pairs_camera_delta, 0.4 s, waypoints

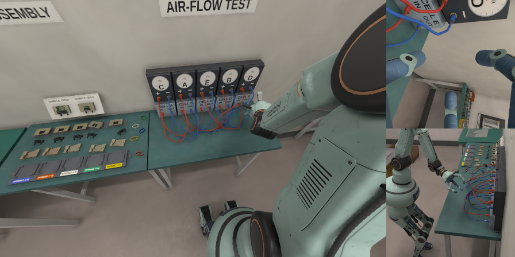R 333 -126 653, 34 -48 81, 69 -46 -56, 70, tips 0 -43 145, 37 21 145, -37 22 145. Base. Head -10 54. Camera 693, 0 -59 -81

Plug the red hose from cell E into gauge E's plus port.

position x=+56 y=+15 z=-14 rotation rx=-0.3 ry=+4.5 rz=+4.8 grip=-1 thumb thumb_x=+0 thumb_y=+0 thumb_z=+0 index index_x=+0 index_y=+0 index_z=+0 middle middle_x=+0 middle_y=+0 middle_z=+0 | base forward=+0 left=+0 turn_left=+0.0 | head pan=-0.1 tilt=-0.1
